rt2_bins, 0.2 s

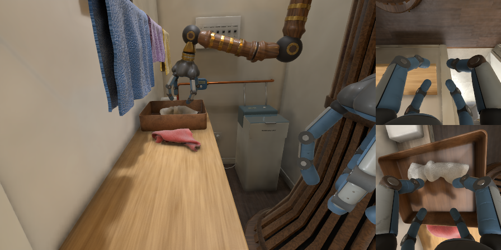R 586 -306 992, 20 -13 -97, -55 80 -22, 94, tips 0 -57 179, 57 0 179, 0 57 179, -57 0 179. L 317 408 1004, 31 0 -95, -67 71 -22, 59, tips 0 40 179, 40 0 179, 0 -39 179, -39 0 179. Base. Camera 534 632 1202, 3 -93 -36, -100 -2 -3

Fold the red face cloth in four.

0 123 143 131 134 127 106 128 128 127 128 128 128 128 128 128 128 127 128 128 128 128 128 128 128 128 177 128 128 128 128 128 128 128 128 128 128 128 128 128 128 128
